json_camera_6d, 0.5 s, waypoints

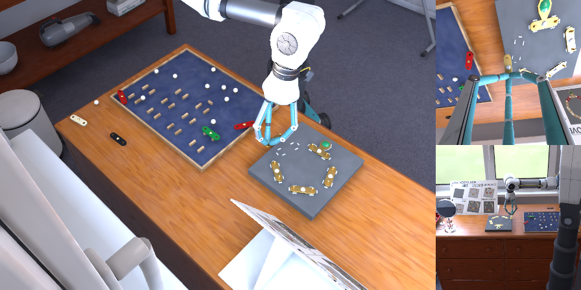R 126 -13 988, -9 69 72, 10 72 -69, 0, tips 0 -5 199, 7 4 199, -5 4 199. Base. Camera 837, -3 -63 -78
{"arm": {"position": [0.126, -0.013, 0.988], "rotation": [0.991, -0.007, 0.132, 0.096, 0.721, -0.687], "gripper": 0.000, "thumb": [0.000, -0.005, 0.199], "index": [0.007, 0.004, 0.199], "middle": [-0.005, 0.004, 0.199]}, "base": [0.000, 0.000, 0.000]}

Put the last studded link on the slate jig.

{"arm": {"position": [0.154, -0.002, 0.995], "rotation": [0.992, 0.113, 0.057, -0.042, 0.717, -0.696], "gripper": 0.000, "thumb": [0.000, 0.001, 0.197], "index": [-0.002, 0.000, 0.196], "middle": [0.003, -0.001, 0.196]}, "base": [0.001, 0.000, 0.000]}
